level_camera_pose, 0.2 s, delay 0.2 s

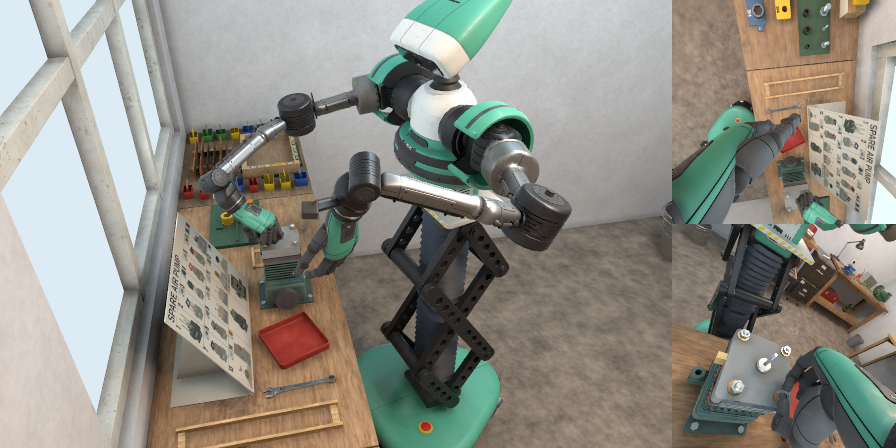R -217 860 1184, 0 100 0, 99 0 -17, 1, tips 17 35 106, 18 57 107, 7 44 65, -10 42 58, -21 41 53. L -82 606 847, -64 41 65, -24 -91 34, 10, tips 69 -88 87, 29 -109 120, 5 -116 127, -18 -110 121, -41 -93 104. Base. Camera 1057, -2 56 83, 100 4 0
R446715546500600500599500483001t500500500i500500500m500500500r500500500l500500500 L479652462436541565476409534010t500500500i500500500m500500500r500500500l500500500 B500500500

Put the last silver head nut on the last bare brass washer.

R445715546501600500580500440000t501504498i501496498m500500502r500500501l500500501 Lt499501500
